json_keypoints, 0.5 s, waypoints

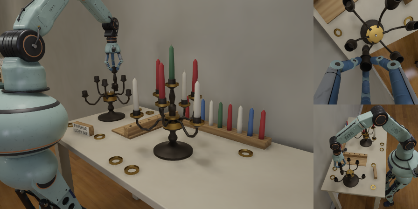R 560 59 1009, 1 0 -100, -27 96 0, 23, tips 0 -19 146, 17 10 146, -16 9 146. Base. Camera -542 -919 1172, 82 51 -26, 52 -85 -3
{"arm": {"points": [558.5, 58.9, 1129.0, 565.3, 38.3, 1009.1, 553.9, 79.5, 1009.0], "thumb": [0.0, -19.4, 146.1], "index": [17.1, 10.5, 146.0], "middle": [-16.0, 9.4, 146.3]}, "base": [0.0, 0.0, 0.000]}

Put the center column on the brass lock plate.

{"arm": {"points": [517.3, 53.5, 1162.2, 528.4, 45.2, 1042.2, 506.9, 62.9, 1042.2], "thumb": [0.0, -7.2, 140.3], "index": [1.5, 2.1, 138.0], "middle": [-0.7, 0.0, 137.5]}, "base": [0.0, -0.1, 0.000]}
